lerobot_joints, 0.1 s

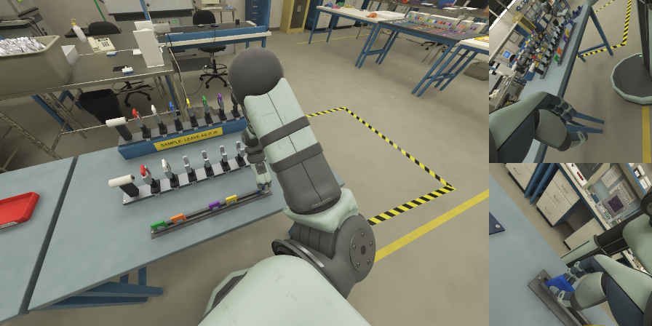R joints 132 4 -29 112 -26 -58 -172, 317 -324 56, -1 1 -100, -94 33 1, 17, tips 13 24 104, 20 53 106, 5 55 105, -8 34 55. L joints 157 26 -90 115 -65 -47 -100, 198 482 159, -8 9 -99, -60 79 12, 30, tips 13 -18 104, 17 -60 105, 3 -60 105, -11 -61 103. Torso joints 715. Base. Head -41 50. Camera 112 -49 603, 48 -42 -77, -66 -75 0
{"right_j1.pos": 131.6, "right_j2.pos": 3.7, "right_j3.pos": -28.9, "right_j4.pos": 112.2, "right_j5.pos": -25.9, "right_j6.pos": -58.2, "right_j7.pos": -172.0, "right_grip.pos": 22, "right_thumb_x.pos": 12.8, "right_thumb_y.pos": 24.0, "right_thumb_z.pos": 104.5, "right_index_x.pos": 19.6, "right_index_y.pos": 53.4, "right_index_z.pos": 105.6, "right_middle_x.pos": 5.0, "right_middle_y.pos": 54.5, "right_middle_z.pos": 105.2, "right_ring_x.pos": -8.3, "right_ring_y.pos": 33.9, "right_ring_z.pos": 55.3, "left_j1.pos": 156.9, "left_j2.pos": 26.5, "left_j3.pos": -89.5, "left_j4.pos": 115.2, "left_j5.pos": -64.8, "left_j6.pos": -47.0, "left_j7.pos": -100.3, "left_grip.pos": 37, "left_thumb_x.pos": 12.8, "left_thumb_y.pos": -18.0, "left_thumb_z.pos": 104.4, "left_index_x.pos": 17.5, "left_index_y.pos": -60.2, "left_index_z.pos": 105.4, "left_middle_x.pos": 2.9, "left_middle_y.pos": -60.3, "left_middle_z.pos": 105.5, "left_ring_x.pos": -10.9, "left_ring_y.pos": -61.1, "left_ring_z.pos": 102.5, "t1.pos": 714.6, "forward.pos": 0.0, "left.pos": 0.0, "turn_left.pos": 0.0, "pan.pos": -41.0, "tilt.pos": 50.4}

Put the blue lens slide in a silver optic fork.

{"right_j1.pos": 130.8, "right_j2.pos": 3.8, "right_j3.pos": -28.7, "right_j4.pos": 112.0, "right_j5.pos": -25.8, "right_j6.pos": -57.3, "right_j7.pos": -171.9, "right_grip.pos": 17, "right_thumb_x.pos": 12.8, "right_thumb_y.pos": 25.0, "right_thumb_z.pos": 104.5, "right_index_x.pos": 19.6, "right_index_y.pos": 51.4, "right_index_z.pos": 105.7, "right_middle_x.pos": 5.0, "right_middle_y.pos": 53.5, "right_middle_z.pos": 105.2, "right_ring_x.pos": -8.3, "right_ring_y.pos": 33.9, "right_ring_z.pos": 56.3, "left_j1.pos": 156.9, "left_j2.pos": 26.5, "left_j3.pos": -89.5, "left_j4.pos": 115.2, "left_j5.pos": -64.8, "left_j6.pos": -47.1, "left_j7.pos": -100.3, "left_grip.pos": 37, "left_thumb_x.pos": 12.1, "left_thumb_y.pos": -17.8, "left_thumb_z.pos": 104.5, "left_index_x.pos": 17.4, "left_index_y.pos": -60.4, "left_index_z.pos": 105.4, "left_middle_x.pos": 2.9, "left_middle_y.pos": -60.5, "left_middle_z.pos": 105.5, "left_ring_x.pos": -10.9, "left_ring_y.pos": -60.7, "left_ring_z.pos": 102.5, "t1.pos": 714.6, "forward.pos": -0.1, "left.pos": 0.0, "turn_left.pos": 0.0, "pan.pos": -41.0, "tilt.pos": 50.4}
